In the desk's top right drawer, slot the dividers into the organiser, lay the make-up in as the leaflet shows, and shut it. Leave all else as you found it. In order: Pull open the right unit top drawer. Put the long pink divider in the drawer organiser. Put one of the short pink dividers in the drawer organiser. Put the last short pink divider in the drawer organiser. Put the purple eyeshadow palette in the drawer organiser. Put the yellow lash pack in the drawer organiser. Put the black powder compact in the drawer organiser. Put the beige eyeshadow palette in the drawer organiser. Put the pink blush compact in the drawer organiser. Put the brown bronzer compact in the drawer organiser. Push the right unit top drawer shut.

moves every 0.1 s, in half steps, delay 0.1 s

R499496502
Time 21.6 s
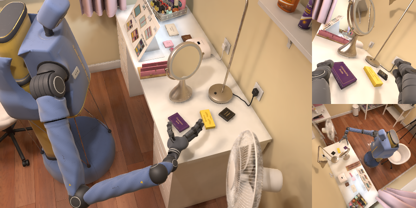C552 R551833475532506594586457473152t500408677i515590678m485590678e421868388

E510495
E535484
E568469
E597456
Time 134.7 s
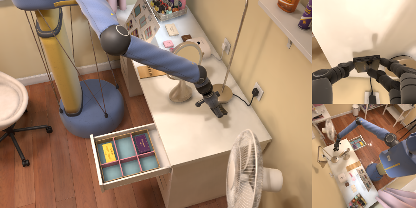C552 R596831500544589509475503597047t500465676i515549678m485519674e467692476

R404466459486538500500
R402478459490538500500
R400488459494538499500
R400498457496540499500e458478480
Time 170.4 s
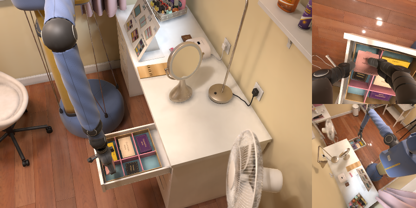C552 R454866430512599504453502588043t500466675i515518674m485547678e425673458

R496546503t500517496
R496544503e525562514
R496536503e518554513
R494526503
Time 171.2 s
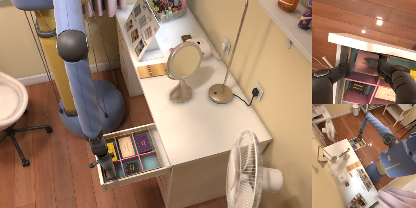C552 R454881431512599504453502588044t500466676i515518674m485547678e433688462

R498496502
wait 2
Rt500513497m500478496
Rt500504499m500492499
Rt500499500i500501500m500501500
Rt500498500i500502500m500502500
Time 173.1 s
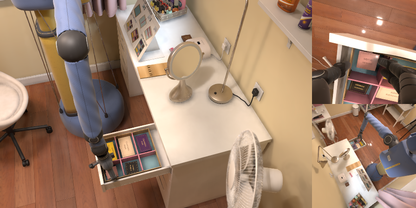C552 R454881430512599504454502589075t500453676i515545678m485556678e433688462

Rt500498500
R499492506500502500500t500489500i500509500m500518499
R502470514500508500500t500484499i500511500m500522498
R509448531498514498500t500484499m500524497
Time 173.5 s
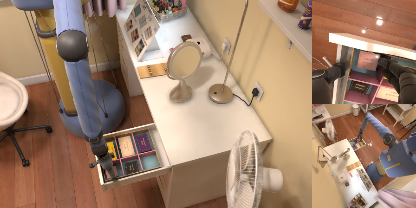C552 R454880431512599504454502589078t500452677i515547678m485558678e432688461

R521436553491520495500t500488499m500505499
R529436578487522494500t500499500m500490501
R535444592486520490500t500504500m500484502
R538452597484518488500t500506500m500486501
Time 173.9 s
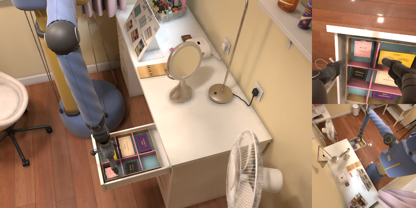C552 R458868441515599496467509594106t500436676i515556678m485574677e426674458

R540460599484518488500m500489500
R542464601486518488500m500492500
R540468599488516486500
R543468603490516485500
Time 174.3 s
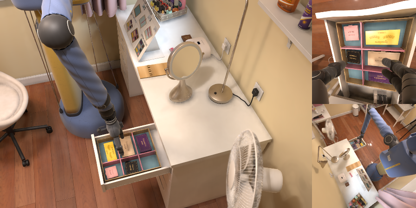C552 R467859462522596482482522596093t500442676i515556678m485559678e423669457

R543470603494516485500
R545472602495516485500
R544472600497516484500
R546472598499514484500
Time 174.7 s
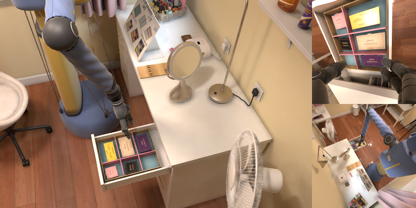C552 R477852484529592473496529596092t500442676i515556678m485557678e426673458

R548474600502514486500e538532512
R546476598504514485500
R551474601506514485500
R548476598508514487500
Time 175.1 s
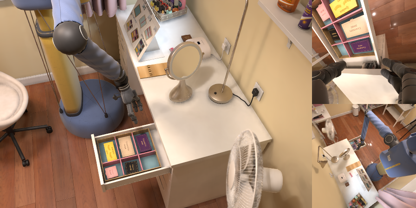C552 R488847505536589471510527596092t500442676i515556678m485557678e434679460

R550478595510514488500
R552480597510512488500
R554480597512512488500e548532521
R554480597515512490500e550530522
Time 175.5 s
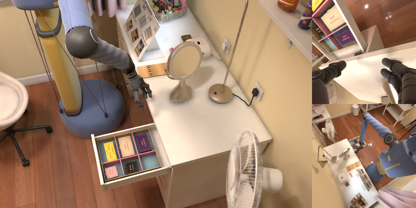C552 R499842526541587473522519596092t500442676i515556678m485557678e442687464

R554482595515510492500e546530523
R554484597517510493500e547532525
R556484594517510493500e547530525
R555486592517508493500e547530529
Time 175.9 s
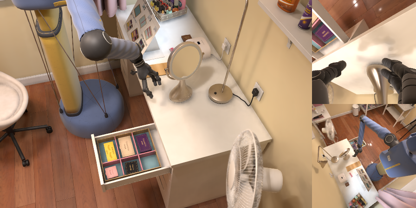C552 R511839547545587480532506595092t500442676i515556678m485557678e454694470

R556486594519508495500
R558486596520510497500
R558488596520510497500
R556488594520508499500
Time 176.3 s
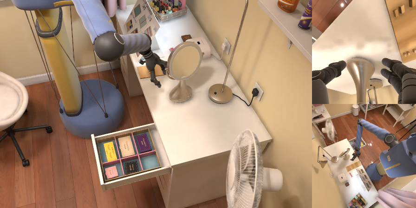C552 R524836568547587489538491592092t500442676i515556678m485557678e465702477

R556488594520508501500e549526541
R554488595520510501500e552524544
R554488599521512503500e552528548
R552490599521512505500e550528549
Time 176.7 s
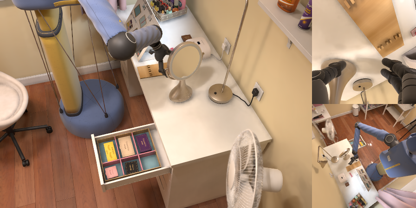C552 R537834588547588499544478587092t500442676i515556678m485557678e476709487

R550490599521510507500e549526553
R548490598520510509500e549526555
R548488600520512511500e550524559
R545488602520512513500e551524563
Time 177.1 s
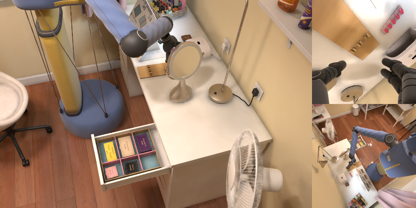C552 R548833610543590509553467578092t500442676i515556678m485557678e487715499

R543486603519512517500e551520567
R541488603520512521500e552520571
R539488605518512523500e551520575
R537490605518510525500e549518579
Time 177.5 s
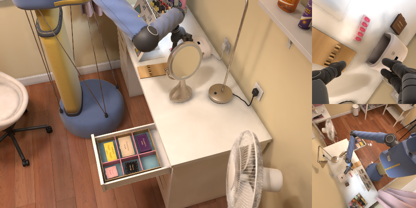C552 R558831632532593519564464568092t500442676i515556678m485557678e499720514

R535488606519510529500e548516583
R533492606519510531500e547518590
R530496609518512534500e544520596
R529502607518514536500e539522603
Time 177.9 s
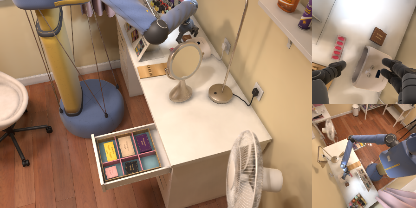C552 R565830655514595530577471557092t500442676i515556678m485557678e510724533

R524516601516514538500
R518528586514514534500
R509536557510514523500
R503532530506512513500
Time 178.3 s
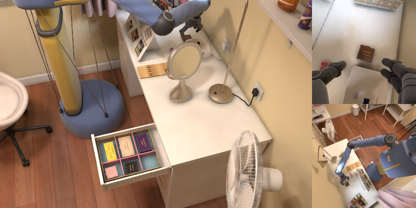C552 R570834677491591540588488546092t500442676i515556678m485557678e517730556

R498516511
R496502503
hold
hold
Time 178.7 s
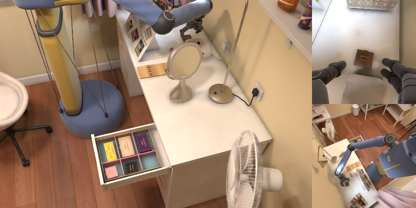C552 R571838681487589544591493541092t500442676i515556678m485557678e517733561

hold
hold
hold
R496498501
hold
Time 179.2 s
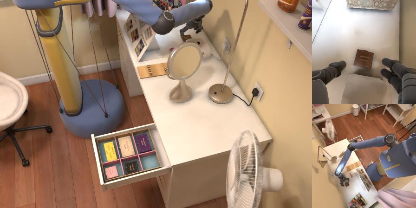C552 R571838681488589544591492541092t500442676i515556678m485557678e517733561

hold
R495516507t500499500i500498500m500498500
R494536513t500502500i500496500m500496500
R492548515t500503500
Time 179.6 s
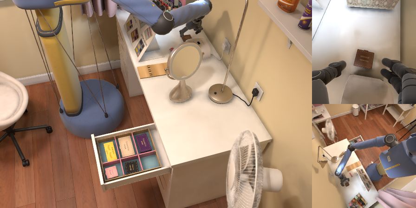C552 R570841682488589543591492541091t500442676i515556678m485556678e516734562

R494546513t500500501i500499500m500499500
R493542509t500506500i500495500m500495500
R495534505t500502500i500499500m500499500e499510518
R496526503t500505500i500497500m500497500
